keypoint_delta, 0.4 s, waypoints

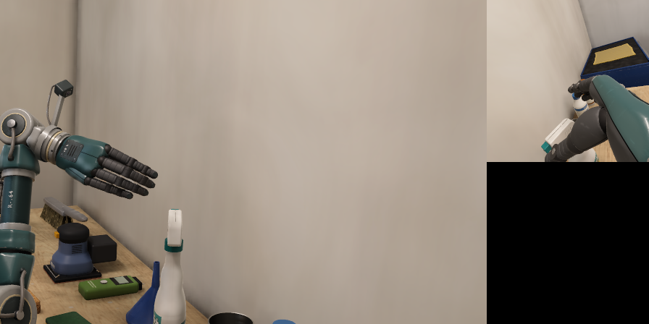R -163 273 1137, 83 46 31, 43 -19 -88, 96, tips 15 -12 123, 21 106 124, 4 106 125, -13 107 122, -28 104 102. Camera 1492, 2 20 98, 100 -8 0

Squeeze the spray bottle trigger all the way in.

R497517542519538438474515428t500500500i500500500m500500500r500500500l500500500
